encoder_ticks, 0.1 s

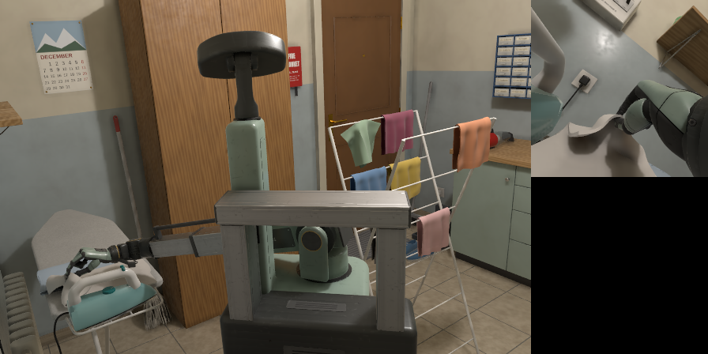R joints -77 77 175 175 102 -60 -107, 45 863 959, -59 59 -55, -38 40 83, 0, tips 14 45 122, 16 61 124, 7 45 63, -10 43 56. Torso joints 644. Camera -1105 -122 1656, 93 23 -28, 22 -97 -7
1176,2919,175,175,3210,1366,832,0,14,45,122,16,61,124,7,45,63,-10,43,56,644

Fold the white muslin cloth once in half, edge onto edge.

1217,2906,162,162,3221,1317,818,0,17,60,116,19,44,118,7,45,63,-10,42,56,644
